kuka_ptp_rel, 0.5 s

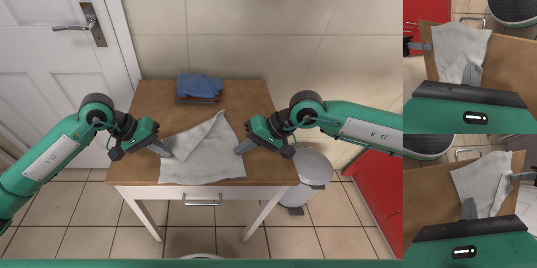R joints 70 56 -80 124 -87 56 62, 462 -109 826, 0 62 -79, 0 79 62, 0. L joints 35 42 -37 125 -98 83 60, 456 102 827, 0 -64 -77, 1 77 -64, 0. Torso joints 510. Base. Head 0 50. Camera 131 0 1296, 64 0 -77, 0 -100 0

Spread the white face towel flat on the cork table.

R: PTP_REL {A1 -0.27, A2 -0.17, A3 -0.14, A4 -0.21, A5 -0.30, A6 -0.19, A7 -0.09}
R: GRIP(3.1)
L: PTP_REL {A1 -0.35, A2 0.09, A3 -0.09, A4 -0.07, A5 -0.22, A6 -0.26, A7 -0.30}
L: GRIP(4.6)
